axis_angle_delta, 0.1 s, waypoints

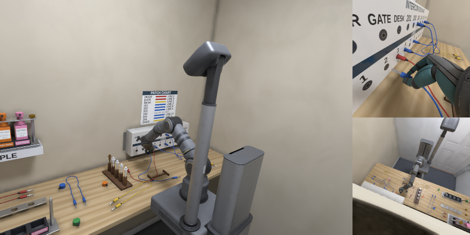R 633 -128 103, 54 -1 -84, -2 -100 0, 3, tips 14 29 104, 13 51 105, 6 38 53. Base. Camera -471 729 777, 68 -69 -26, -68 -72 11

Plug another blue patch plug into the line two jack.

position: 0.0 0.0 0.0; gripper: 0.0; thumb: 0.0 0.6 -0.1; index: 0.1 -0.7 -0.2; middle: 0.0 0.0 0.0
base: 0.0 0.1 0.0
